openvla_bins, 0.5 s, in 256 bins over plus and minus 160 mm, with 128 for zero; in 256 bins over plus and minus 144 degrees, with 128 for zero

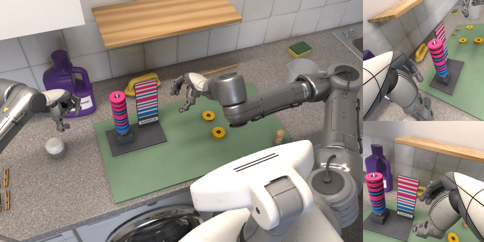R -10 -66 1083, -48 55 69, -26 -83 48, 50, tips 13 18 134, 25 84 135, 7 86 135, -11 44 71. L -332 0 1040, 22 69 69, -33 72 -61, 23, tips 15 -23 122, 17 -78 124, 7 -48 80, -11 -44 71. Camera 1054, 3 -64 -77

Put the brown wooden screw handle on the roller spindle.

216 144 157 132 123 112 112 128 130 128 128 126 128 128 125 128 128 128 128 129 128 128 128 128 128 56 128 128 128 128 128 128 128 128 128 128 128 128
